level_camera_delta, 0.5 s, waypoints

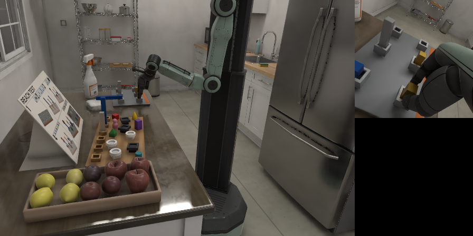R -209 485 1516, -20 98 -1, -23 -4 97, 8, tips 21 37 149, 22 74 150, 9 54 76, -13 52 67. Base. Camera 1462, 2 39 92, 100 -4 0

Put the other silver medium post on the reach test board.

R497444491500500500517t499487500i498514500m500500507r500498506 B500500500
